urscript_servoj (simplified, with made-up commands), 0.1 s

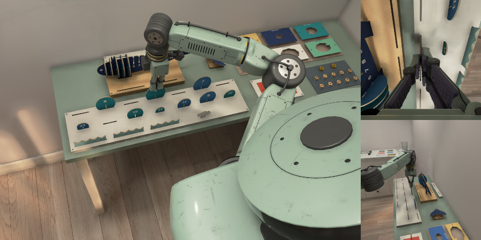R joints 49 105 -83 106 106 -92 -31, 699 50 81, 0 0 -100, -100 0 0, 2. Torso joints 556. Base. Camera 48 266 971, 47 -24 -85, -31 -94 9
servoj([0.8506, 1.8261, -1.4535, 1.8468, 1.8485, -1.6106, -0.5494])
rq_move(250)
set_torso([0.556])
set_base([0.000, 0.000, 0.0000])

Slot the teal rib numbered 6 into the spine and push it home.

servoj([0.8505, 1.8314, -1.4439, 1.8421, 1.8561, -1.6188, -0.5510])
rq_move(255)
set_base([0.000, 0.000, 0.0001])
